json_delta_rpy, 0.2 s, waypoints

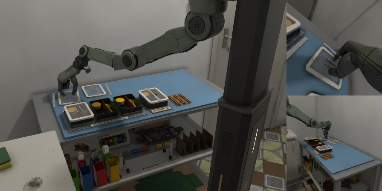R 841 86 866, 10 -7 -99, 56 83 0, 18, tips 19 30 149, 20 82 150, 8 52 90, -14 48 80. Base. Camera -414 986 1599, 55 -70 -45, -78 -62 1

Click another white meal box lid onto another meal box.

{"arm": {"position": {"x": 0.3, "y": -0.1, "z": -6.0}, "rotation": {"roll": 0.0, "pitch": -0.2, "yaw": 0.0}, "grip": 0.15, "thumb": {"thumb_x": 0.4, "thumb_y": 0.4, "thumb_z": 0.0}, "index": {"index_x": -0.1, "index_y": 0.1, "index_z": 0.0}, "middle": {"middle_x": -0.1, "middle_y": 0.0, "middle_z": 0.1}, "ring": {"ring_x": 0.0, "ring_y": 0.0, "ring_z": 0.1}}}
